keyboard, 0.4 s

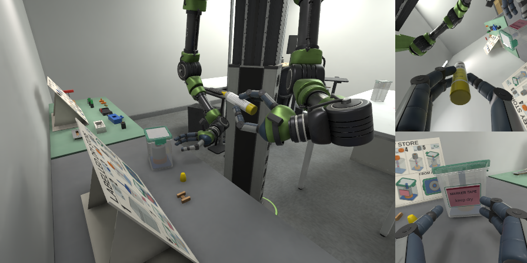R -73 389 771, -91 12 -40, -40 4 92, 68, tips 0 -43 146, 12 42 147, -12 42 147. L 115 146 525, -59 -21 78, -61 75 -26, 16, tips 0 17 144, 12 -17 146, -12 -15 145. Base. Camera 457, 0 39 92, 100 1 0

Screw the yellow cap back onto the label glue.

R> d11 f5 s16 i2 q8 l14 L> x15
